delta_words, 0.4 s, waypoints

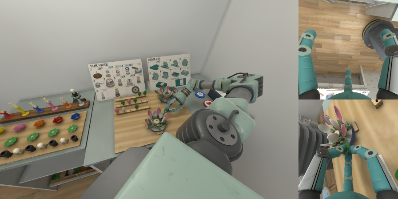R 130 535 444, -71 57 -42, 42 82 39, 3, tips 0 -12 146, 7 4 145, -7 4 145. L -621 274 -6, 0 100 0, 63 0 78, 142, tips 0 82 147, 71 -41 147, -71 -41 147. Base. Head -51 45. Camera 615, 0 70 71, 100 0 0

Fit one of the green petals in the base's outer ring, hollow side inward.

R left 5 down 6 near 6 tipaway 1 close 3t500515492i493489493m507490494 L right 0 tipaway 0 B500500500
